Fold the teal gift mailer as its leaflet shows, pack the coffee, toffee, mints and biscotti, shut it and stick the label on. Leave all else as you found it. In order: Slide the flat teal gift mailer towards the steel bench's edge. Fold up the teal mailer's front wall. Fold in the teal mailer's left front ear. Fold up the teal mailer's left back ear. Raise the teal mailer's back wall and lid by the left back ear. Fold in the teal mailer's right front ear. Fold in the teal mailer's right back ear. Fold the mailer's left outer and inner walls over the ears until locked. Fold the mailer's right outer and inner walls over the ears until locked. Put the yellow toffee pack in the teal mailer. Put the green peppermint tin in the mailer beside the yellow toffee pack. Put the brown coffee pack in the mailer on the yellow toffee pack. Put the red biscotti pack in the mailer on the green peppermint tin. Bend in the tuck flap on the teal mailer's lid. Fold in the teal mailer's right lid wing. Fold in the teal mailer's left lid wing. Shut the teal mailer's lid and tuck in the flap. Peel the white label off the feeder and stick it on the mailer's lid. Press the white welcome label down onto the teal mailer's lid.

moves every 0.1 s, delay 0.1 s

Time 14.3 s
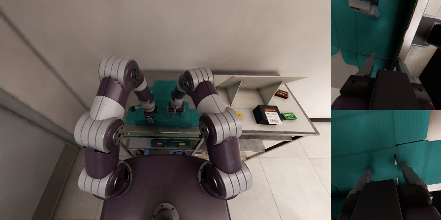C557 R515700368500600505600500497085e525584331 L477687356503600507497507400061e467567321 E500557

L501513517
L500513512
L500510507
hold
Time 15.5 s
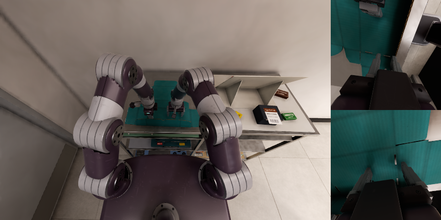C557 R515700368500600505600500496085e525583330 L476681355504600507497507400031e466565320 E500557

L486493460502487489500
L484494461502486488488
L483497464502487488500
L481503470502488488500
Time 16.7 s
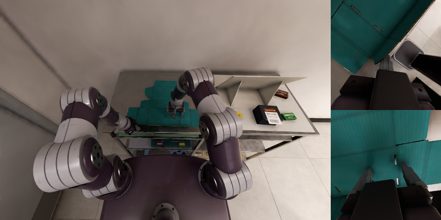C557 R515700368500600505600500497085e526584330 L455697340533592519548501412000e441579304 E500557

L502495524492485497500
L504495523492485497500
L507495519491485498500
L509495516491485499500
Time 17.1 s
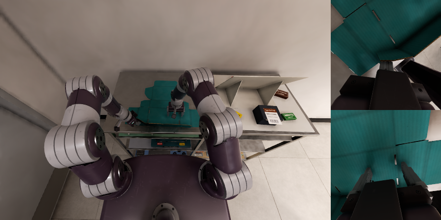C557 R515700368500600505600500497085e526584330 L456696350534593514566487426000e440578315 E500557

L511495513492485499500
L512495511492485499500
L514495509491486500500
L517497506491486500500
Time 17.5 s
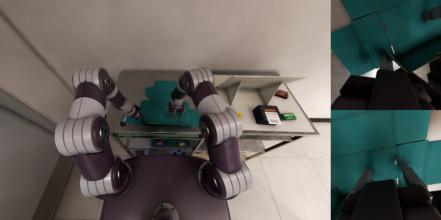C557 R515700368500600505600500497085e526584330 L460694356532594509581478445000e444577322 E500557

L519497504491485500500
L519498503491485501500
L518498501491485501500
L516499498491485501500
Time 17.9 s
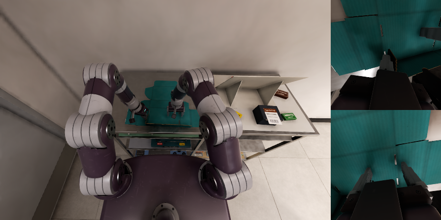C557 R515700368500600505600500497085e526584330 L468693357529596502591473468000e450575326 E500557

L516500496491485502500
L517501492492486502500
L520505483494490502500
L521507477497494502500
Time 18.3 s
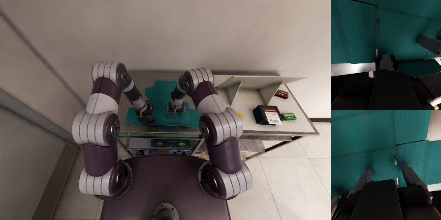C557 R515700368500600505600500497085e526584330 L476694354527596496596473492000e456575328 E500557

L514505483499496501500
hold
hold
hold
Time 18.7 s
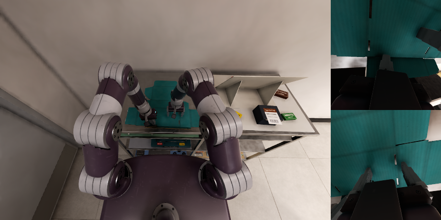C557 R515700368500600505600500497085e525584330 L480695349525597496597474497000e461575327 E500557

L497493511501501507510
L494487523502501514526
L491485532503500516500
L488486537504500514523
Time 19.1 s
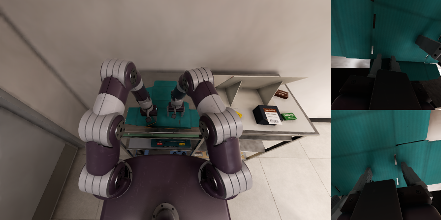C557 R515700368500600505600500497085e525584330 L478692355513599497599487495026e464573327 E500557

L483491541505500507500
L479496543505500500510
L476501543503500497500
L474505542502500497500
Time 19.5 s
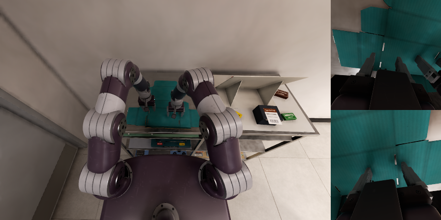C557 R515700368500600505600500497085e525584330 L471689373506600503600494495059e462575330 E500557

L471508539
L471511534502500500500
L480517523
L489521512
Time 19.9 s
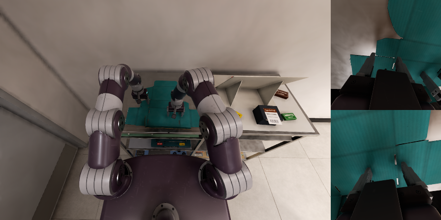C557 R515700368500600505600500497085e526584330 L459693389508600504600492495059e453586337 E500557

L496519504
L499513501
L500506500
hold
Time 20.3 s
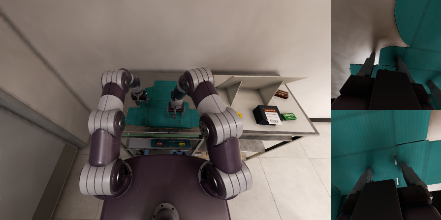C557 R515700368500600505600500497085e526584330 L457700391508600505600492495059e452594340 E500557

hold
L505502499
L509502499
L512501499
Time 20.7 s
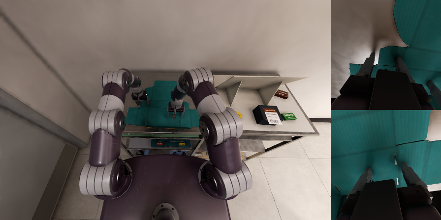C557 R515700368500600505600500497085e526584330 L458700391507600505600493495060e452594340 E500557

L512501499
L508501500
hold
L505500499
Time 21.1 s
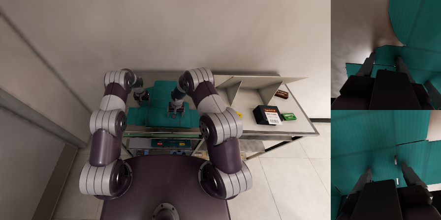C557 R516700368500600505600500497085e526584330 L461700391506600505600494495061e455594340 E500557

L505498499
L505496499
L505494499
L505491499
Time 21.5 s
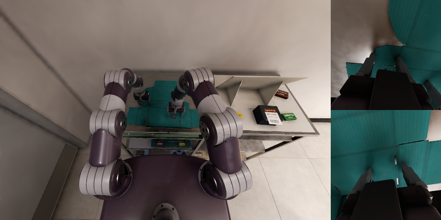C557 R516700367500600505600500497085e526584330 L461699391507600505600494495061e455593339 E500557

L506488499
L508484499
L510483499
L508489499
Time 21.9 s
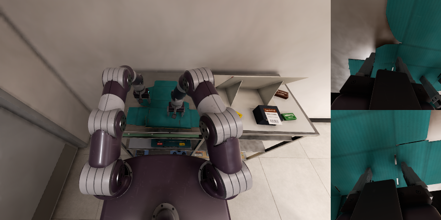C557 R516700368500600505600500497085e526584330 L462694391507600505600493495061e455590338 E500557

hold
hold
hold
L508494499
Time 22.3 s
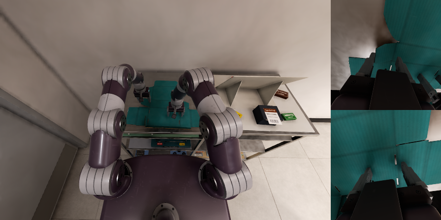C557 R516700368500600505600500497085e526584330 L463692391507600505600493495060e456588337 E500557

L512488499
L515487499
L513489499
L497494500
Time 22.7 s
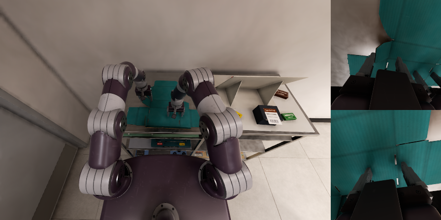C557 R515700368500600505600500497085e526584330 L467687391507600505600493495060e457585336 E500557

L480500500
L478510500
L486520500
L495525500
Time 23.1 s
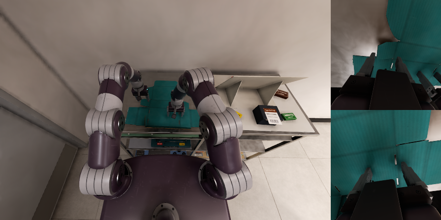C557 R515700368500600505600500497085e526584330 L460689391508600505600492495059e454585337 E500557

L504523499
L514505499
L521487499500500500494
L523481499
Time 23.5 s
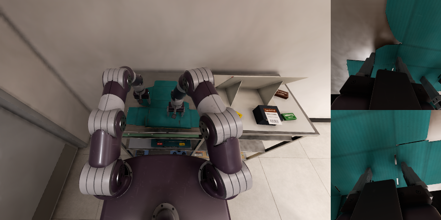C557 R515700367500600505600500497085e526584330 L463695391508600505600493495060e455591338 E500557

L526484498500500500492
L526487499
L526493499500500499494
L524499499
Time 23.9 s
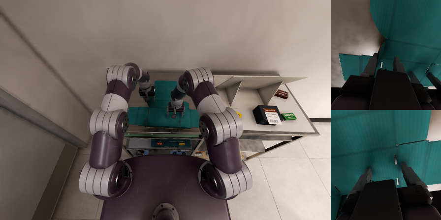C557 R515700368500600505600500497085e525584330 L473689391507600505600493495040e460586336 E500557

L522504499
L521511499
L520516498
L515521499
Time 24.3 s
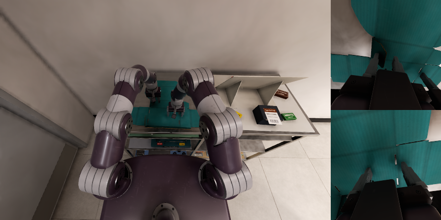C557 R515700368500600505600500497085e525584330 L483692390508600505600492495040e466588336 E500557

L511524499
L505516499
L500502499
L494488500
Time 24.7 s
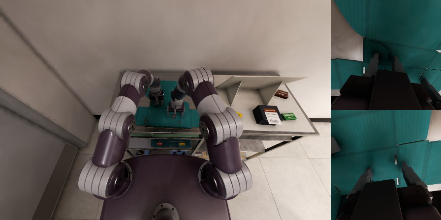C557 R515700368500600505600500497085e525584330 L487698390508600505600492495041e469595338 E500557

L486474500500500500504
L479473501
L474482503500500500488
L471495518501500504500
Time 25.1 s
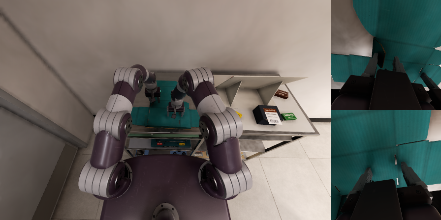C557 R515700368500600505600500497085e525584330 L480690390508600505600492495044e466588336 E500557

L472505531502500508492
L482510523
L494509509
L500504501501500501500
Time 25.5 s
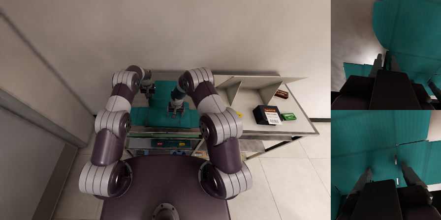C557 R515700367500600505600500497085e526584330 L470692399501600506600499495024e461595339 E500557

hold
hold
L500500500500500500476
hold
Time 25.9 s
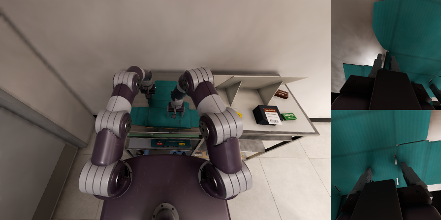C557 R515700368500600505600500497085e525584330 L470693400501600507600500495024e462596339 E500557

hold
hold
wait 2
L500497497
L500494493499500501500
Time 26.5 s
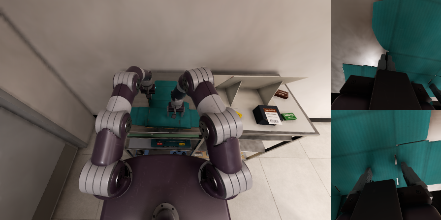C557 R515700368500600505600500497085e525584330 L470693400501600507600499495006e461596340 E500557

L500491486498500501500
L499490480
L499493477498500500500
L500496476
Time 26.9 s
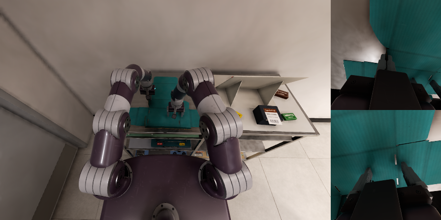C557 R515700367500600504600500498085e526584329 L470690394500600507600500495006e462589337 E500557

L500498476500500500500
L500501475502500500500
L500504475503500500500
L501507474503501500500
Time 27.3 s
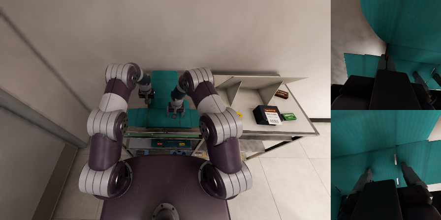C557 R515700367500600504600500499085e526584330 L470689386500600510600500495006e462581333 E500557

L501512473503501499500
L501517472502501499500
L500524470499501500500
L500530471497501500500
